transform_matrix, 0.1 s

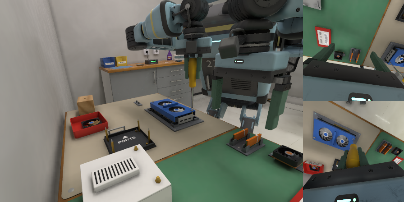R 420 -18 181, 2 0 -100, -29 96 0, 27. L 571 173 138, 0 -1 -100, -35 -94 0, 110. Base. Camera 912 239 274, -69 -65 -32, -67 74 -6
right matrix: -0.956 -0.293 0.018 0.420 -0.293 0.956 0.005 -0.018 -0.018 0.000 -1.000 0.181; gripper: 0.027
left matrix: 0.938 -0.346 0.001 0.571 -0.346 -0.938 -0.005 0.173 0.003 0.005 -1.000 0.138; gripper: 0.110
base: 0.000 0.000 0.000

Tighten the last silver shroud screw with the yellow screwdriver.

right matrix: -0.942 -0.335 0.017 0.421 -0.335 0.942 0.006 -0.018 -0.018 0.000 -1.000 0.174; gripper: 0.000
left matrix: 0.938 -0.346 0.000 0.571 -0.346 -0.938 -0.005 0.173 0.002 0.005 -1.000 0.138
